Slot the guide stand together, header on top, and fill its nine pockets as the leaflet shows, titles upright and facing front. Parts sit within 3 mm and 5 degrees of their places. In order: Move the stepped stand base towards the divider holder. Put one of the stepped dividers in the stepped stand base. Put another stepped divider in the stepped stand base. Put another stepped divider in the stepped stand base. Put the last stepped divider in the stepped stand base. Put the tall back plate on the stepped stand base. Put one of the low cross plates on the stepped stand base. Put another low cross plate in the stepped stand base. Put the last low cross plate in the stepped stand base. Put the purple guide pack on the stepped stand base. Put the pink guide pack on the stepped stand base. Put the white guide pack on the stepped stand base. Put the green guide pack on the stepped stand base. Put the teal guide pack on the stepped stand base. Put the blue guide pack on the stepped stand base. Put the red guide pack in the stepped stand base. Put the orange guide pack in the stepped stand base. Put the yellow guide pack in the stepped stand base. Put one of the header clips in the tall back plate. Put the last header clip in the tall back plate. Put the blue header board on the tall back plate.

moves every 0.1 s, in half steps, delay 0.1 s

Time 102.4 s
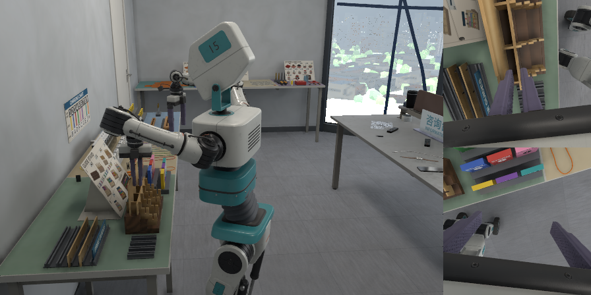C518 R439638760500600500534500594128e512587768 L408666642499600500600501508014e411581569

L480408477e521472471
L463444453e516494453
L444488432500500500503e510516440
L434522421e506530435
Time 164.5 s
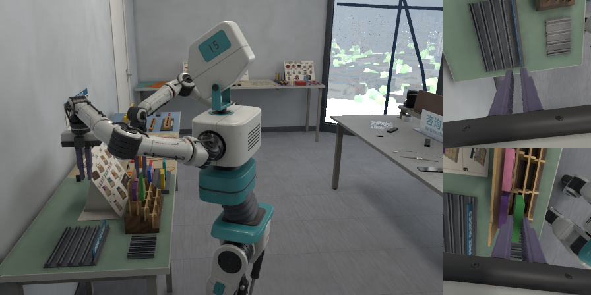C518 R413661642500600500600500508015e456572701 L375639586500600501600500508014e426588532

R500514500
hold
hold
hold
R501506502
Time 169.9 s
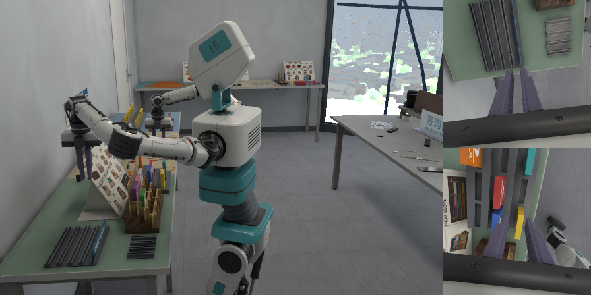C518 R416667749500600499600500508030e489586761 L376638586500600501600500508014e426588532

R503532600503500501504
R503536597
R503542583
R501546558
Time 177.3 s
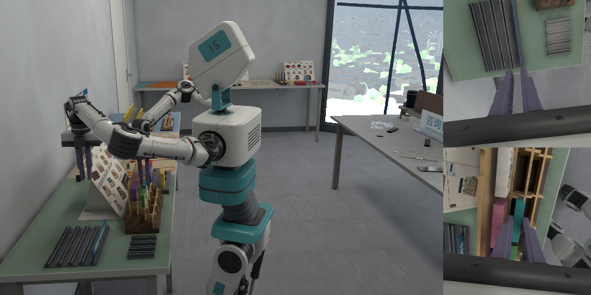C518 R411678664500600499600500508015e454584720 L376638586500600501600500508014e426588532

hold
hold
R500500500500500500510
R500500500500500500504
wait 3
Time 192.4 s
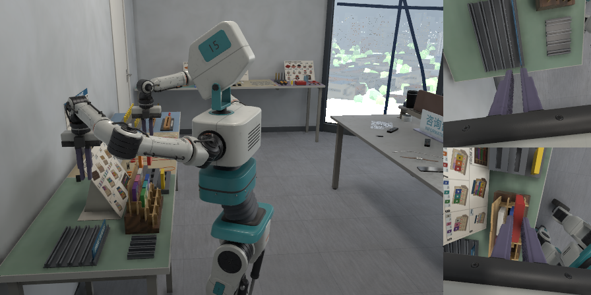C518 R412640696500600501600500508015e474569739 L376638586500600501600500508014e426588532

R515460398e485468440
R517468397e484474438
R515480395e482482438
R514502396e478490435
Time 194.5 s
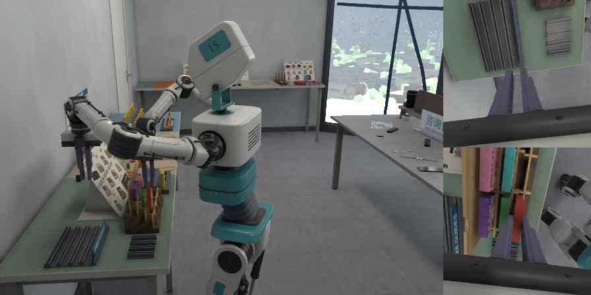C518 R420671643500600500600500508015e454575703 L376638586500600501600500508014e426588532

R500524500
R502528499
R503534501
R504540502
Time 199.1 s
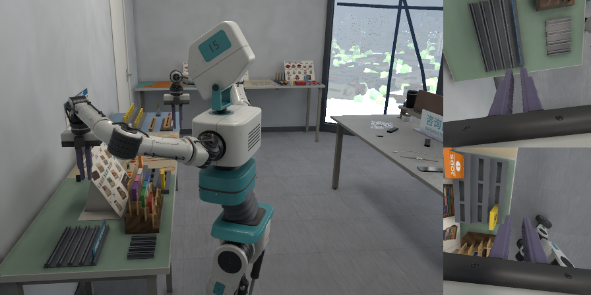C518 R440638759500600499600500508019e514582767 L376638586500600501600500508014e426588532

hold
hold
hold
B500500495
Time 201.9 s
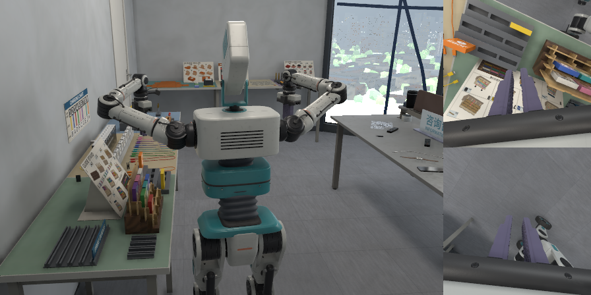C518 R584638761500600500558500418019e627583702 L402639729501600501558500418014e381588656

R498500501 B500500484
L498500497
R498500501 L499500498 B506500499
B517500500
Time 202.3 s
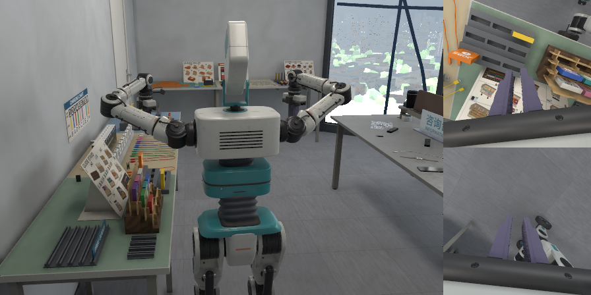C518 R589638759500600500554500416019e630582697 L405639733501600501554500416014e382588663

B530500500
B542500500
B552500500
B558500499
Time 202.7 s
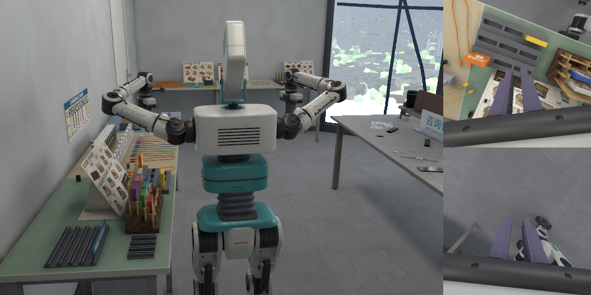C518 R587638773500600500554500416019e628582709 L403638747501600501554501416014e380588674

B561500499
B562500500
B560500500
B554500500
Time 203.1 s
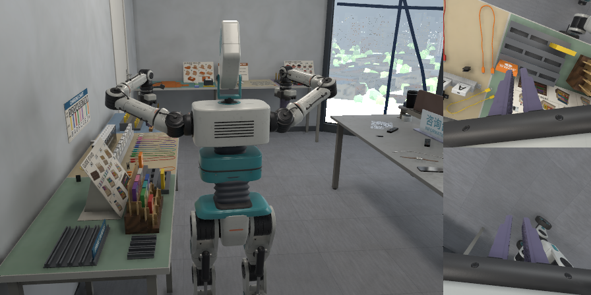C518 R583638800500600500554500416019e624582735 L399639774501600501554500416014e376588701

B546500500
B536500500
B524500500
B511500500
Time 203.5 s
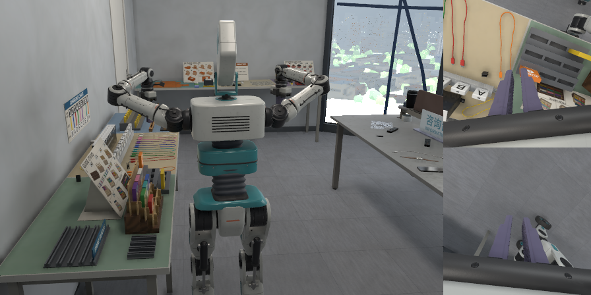C518 R580639820500600499554500416019e621582756 L397639794501600501554500416014e373588722

B502500502
B500500507
B501500514
B502500522
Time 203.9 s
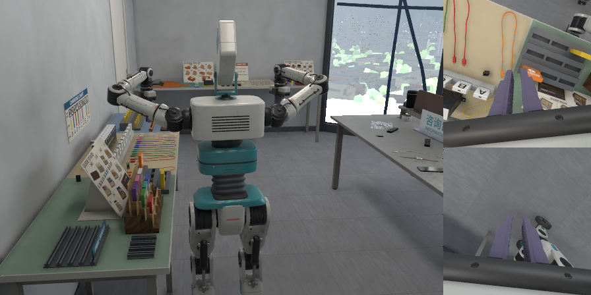C518 R578638821500600500555500417019e620582760 L395638793501600501555500417014e373588724

R497500502 L497500499 B503500529
B503500535
B503500541
B504500547
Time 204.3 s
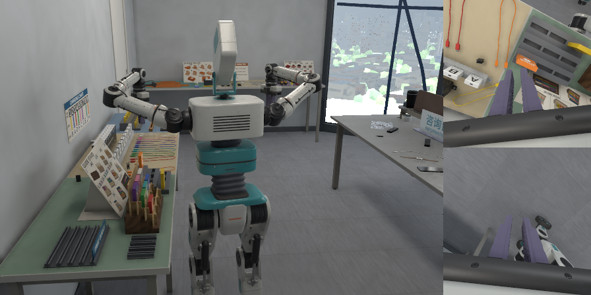C518 R565638829500600500563500422019e614582770 L386638783501600501563500423014e371588713

B505500552
R498500501 B505500557
L499502498 B505500563
B505501567
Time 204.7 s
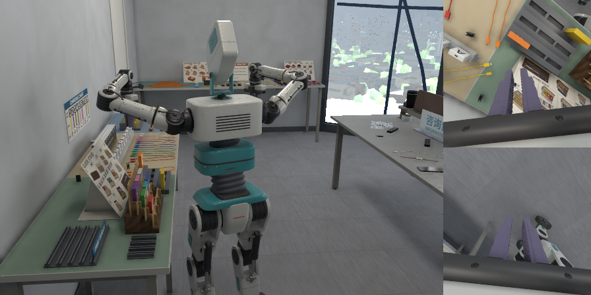C518 R542638840500600500575500434019e600582789 L373638764501600501575500434014e369588693

B505501571
L500500500500498500500 B505500574
B506500577
R500500500 L500498500 B506501579
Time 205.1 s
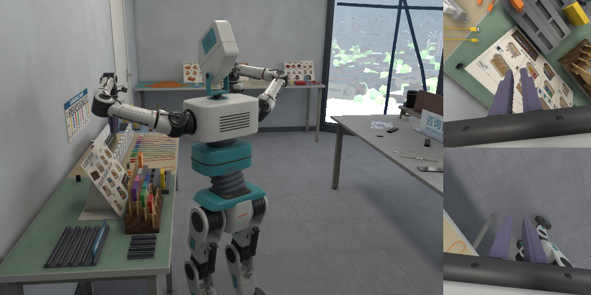C518 R509638847500600500588500452019e577582810 L360639735500600501588500453014e373588666

B506501581
B506500582
B507500583
B507500583
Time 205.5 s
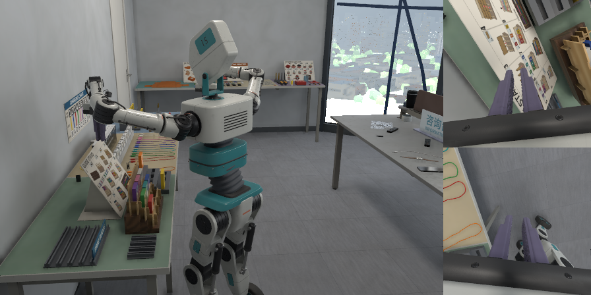C518 R470638846500600500597500476019e546582827 L354638701500600502597500477014e383588637

B506501582
B506501581
B506501579
B506500577
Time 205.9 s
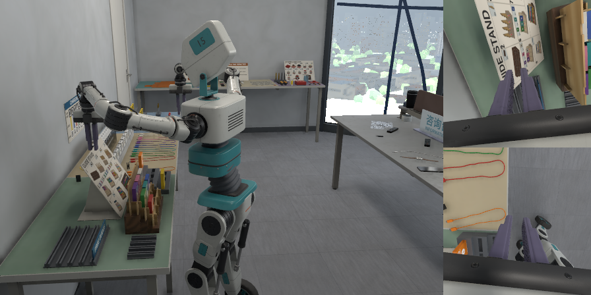C518 R433638835500600500600500501019e511582836 L357638666499600502600500502014e401588611

B506500574
B505500571
B505500567
B505500562
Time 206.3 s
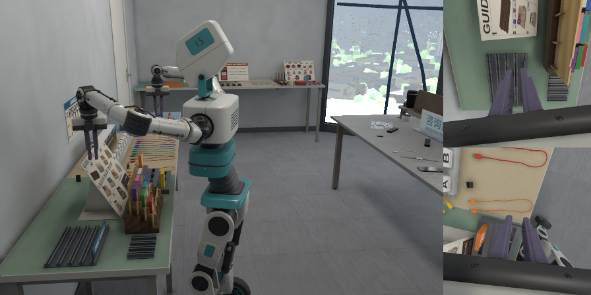C518 R403638818501600500597499523019e478582836 L367638636499600501597500524014e423588593

B504501557
B504501552
B504500547
R501500502 B503500541
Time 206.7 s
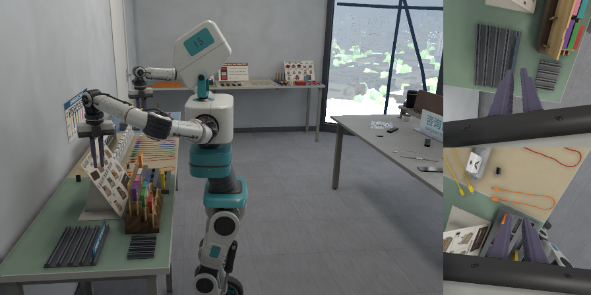C518 R383638800501600500592500540019e453582831 L379638615499600501591500541014e442588581

L499500503 B502500535
L499500503 B502500528
B502500521
R501500502 B501500514
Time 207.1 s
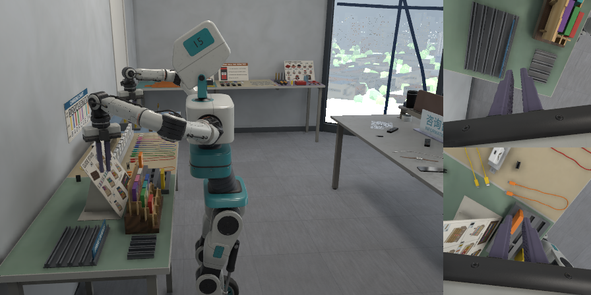C518 R373638789500600500587500549019e439582826 L388638604499600501587500550014e455588577

L498500501500502500500 B501500508
R501500502
hold
hold
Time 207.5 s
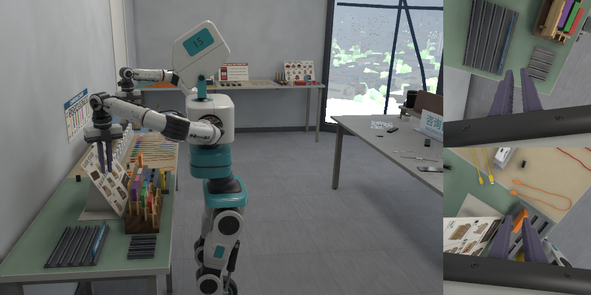C518 R371638787500600500586500551019e435582825 L389639602499600501586500551014e458588576

hold
hold
R510508490493510497503
R524518479485520493509
R538528467476532490500
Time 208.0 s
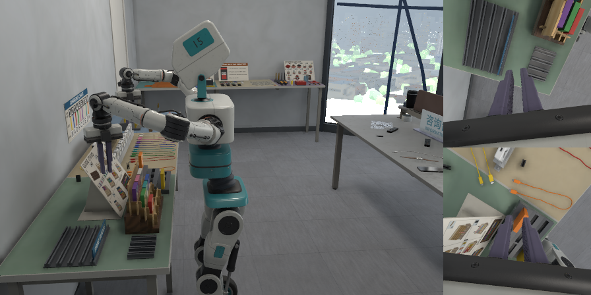C518 R372639786501600498588500548019e435583825 L389639602499600501586500551014e458588576

R546540457468542488514
R544556458467542491500
R536570464472536495515
R525578473481524496500
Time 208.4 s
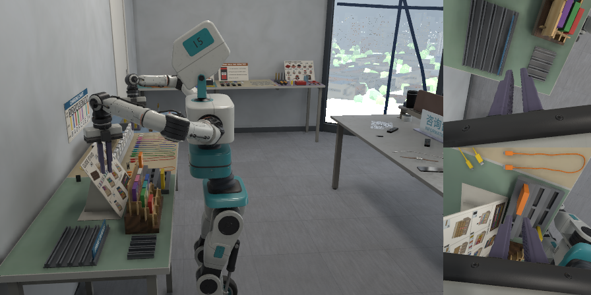C518 R381648778505597476598500522023e442592832 L389639602499600501586500551014e458588576

R514578485489514498500
R505566494494506499500
R502548499
R500530500
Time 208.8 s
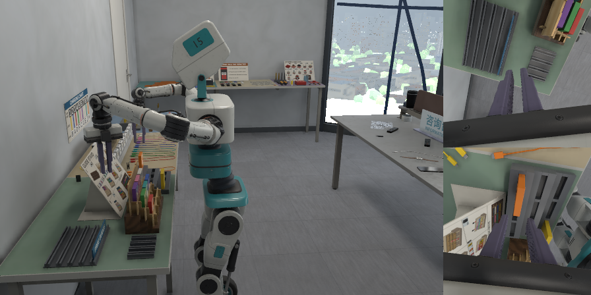C518 R385664774503594466600500509034e447601836 L389639602499600501586500551014e458588576

R500518500
R500508500
hold
hold
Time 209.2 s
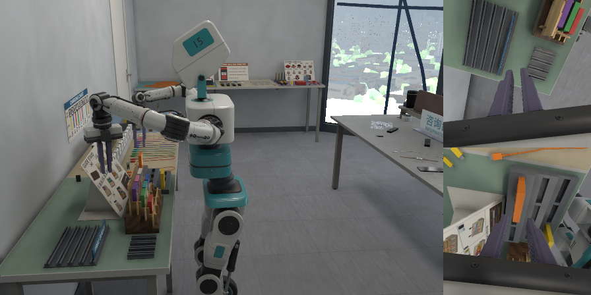C518 R385669774503594466600500509034e447602836 L389639602499600501586500551014e458588576

R499518503500502500500
R499538503
R499548503
R499546503e499520503
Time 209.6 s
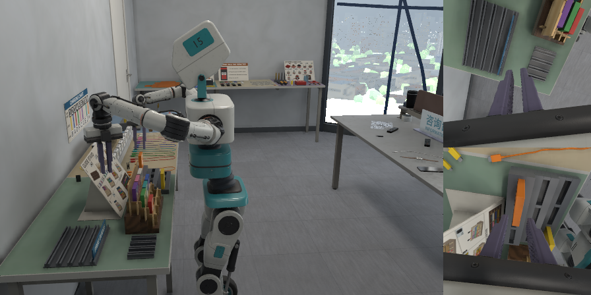C518 R385673774503594466600500508034e447603837 L389639602499600501586500551014e458588576

R499536503
R500522500
R499508498
hold
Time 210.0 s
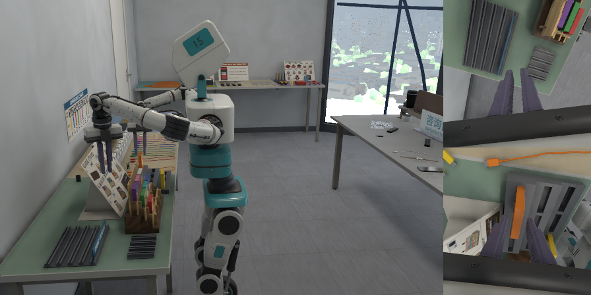C518 R385681775503594466600500508034e446606837 L389638603499600501586501551014e458588576

R500500500
R500500500500500500466
hold
hold
hold
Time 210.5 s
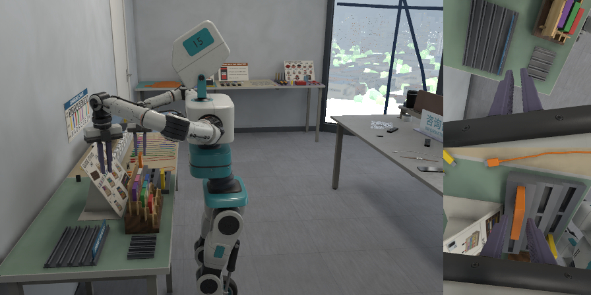C518 R385681774503594466600500508027e446606837 L389639602499600501586500551014e458588576

hold
hold
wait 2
R500478500
R500452500
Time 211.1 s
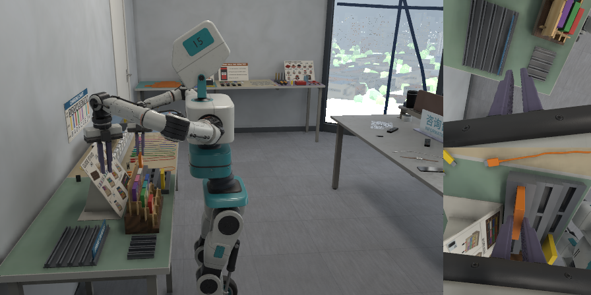C518 R385681774503594466600500508015e446606837 L389639602499600501586500551014e458588576

R500424500
R503408493
R511414466
R520430433500500500500
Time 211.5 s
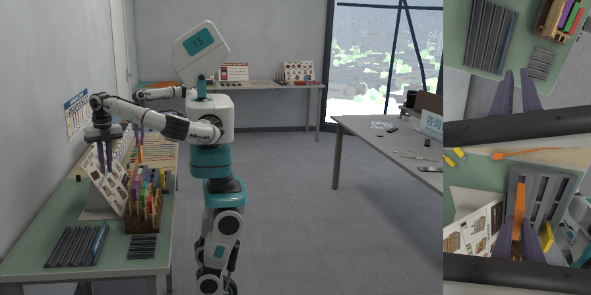C518 R385664773502594466600500508015e447604837 L389638602499600501586500551014e458588576

R526446414
R529460405e469460480
R530468402498500501500
R530470402
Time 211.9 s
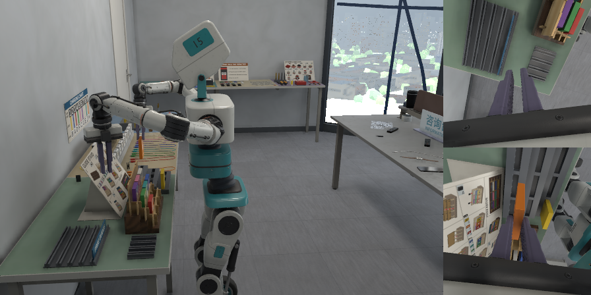C518 R391653754502594467600501508015e441596833 L389639602499600501586500551014e458588576

R530472402
R530472402
R530472402498500501500e455452448
R529472400e458448442
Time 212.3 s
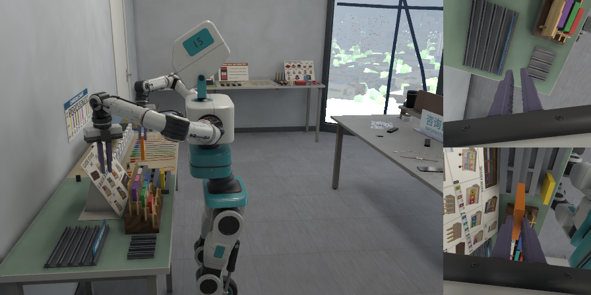C518 R398647732502594467600501508015e431587824 L389638602499600501586501551014e458588576

R529472400e459448433
R529472400e463450428
R529472400497500502500e467452423
R529472400e472454417
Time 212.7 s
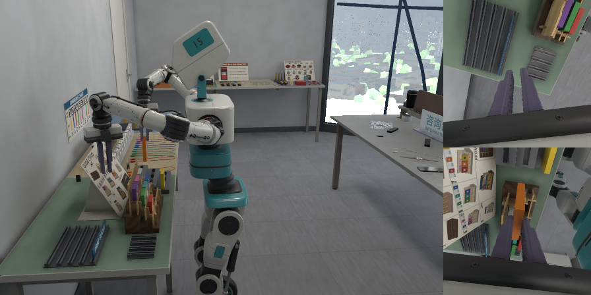C518 R405641711501594467600502508015e422575809 L389639602499600501586500551014e458588576

R529478400e476458412
R529484400498500501500
R529496400
R530512402
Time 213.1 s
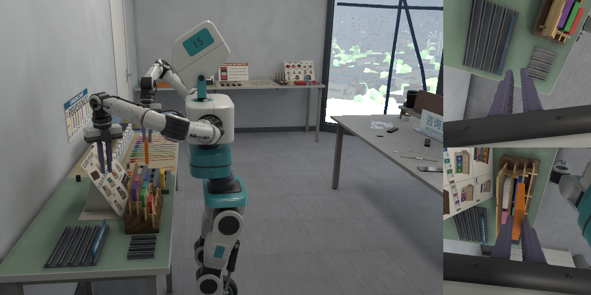C518 R411637691500594467600503507015e416566789 L389639602499600501586500551014e458588576

R527536409
R522558419497500502500e489498410
R516578438e490506422
R511590456e488516433
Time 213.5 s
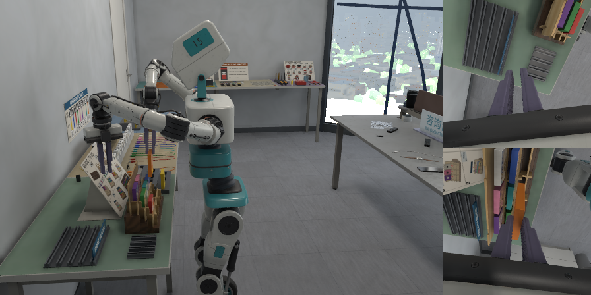C518 R418644671499594466600503507015e413563767 L389639602499600501586500551014e458588576

R506592474
R501588487
R499568496
R500546500
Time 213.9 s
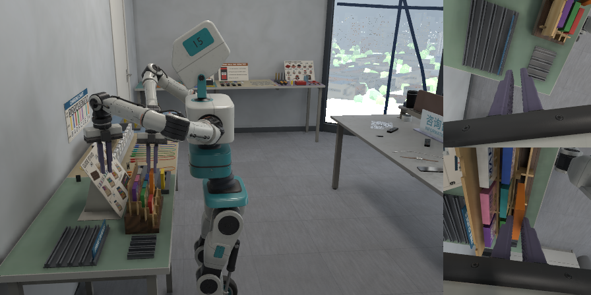C518 R420666664499594466600504507015e411568754 L389639602499600501586500551014e458588576

R499526503
R499514503
hold
R500502500
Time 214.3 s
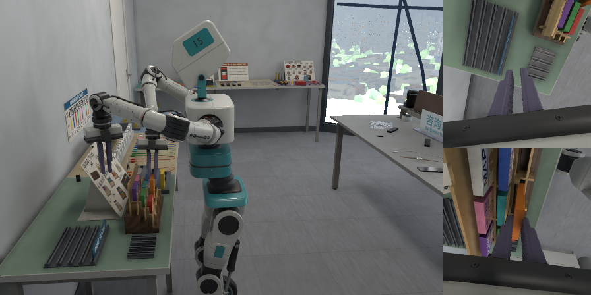C518 R420671664499594465600504507015e410570752 L389639602499600501586500551014e458588576

hold
hold
R500506500503498501500
R499514498
R499522498
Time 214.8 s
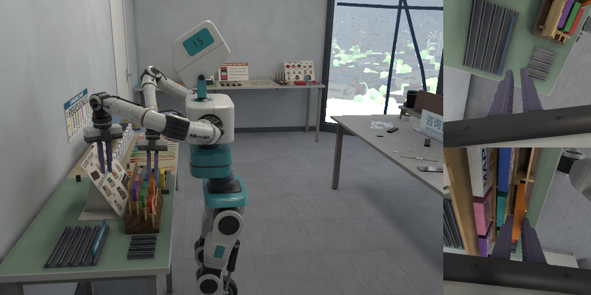C518 R420672664499594466600504508015e410570751 L389638602499600501586500551014e458588576

R500526500
R501534502
R501542502
R500540500
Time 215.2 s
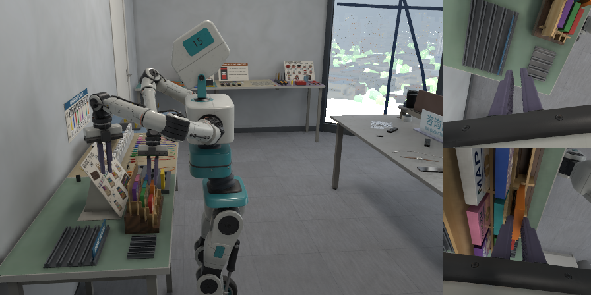C518 R420679664499594466600504508015e409572748 L389638602499600501586500551014e458588576

R499532498e499510481
R497522499e501506487
R498514501
hold
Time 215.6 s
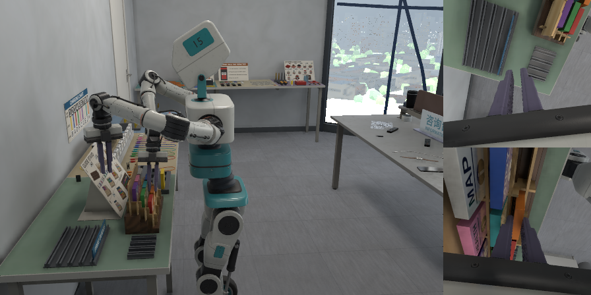C518 R419686664499594467600504508015e409575744 L389639602499600501586500551014e458588576

hold
hold
R500500500500498500510
R500500500500498500504
hold
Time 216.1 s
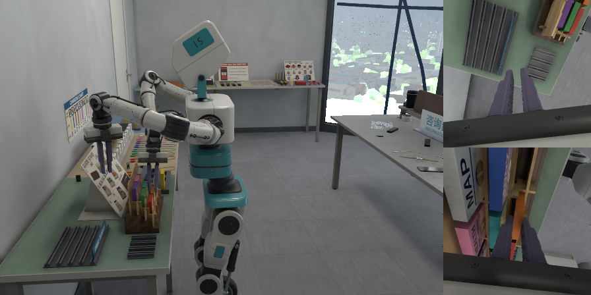C518 R420686664499594467600504509015e409575744 L389638602499600501586500551014e458588576

hold
hold
hold
R502488499
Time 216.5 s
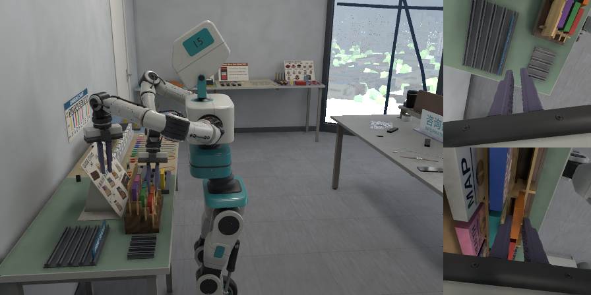C518 R420686664499594466600504509019e408575744 L389639602499600501586500551014e458588576

R503466501
R502438506
R503414515503502501500
R504420541507500500504
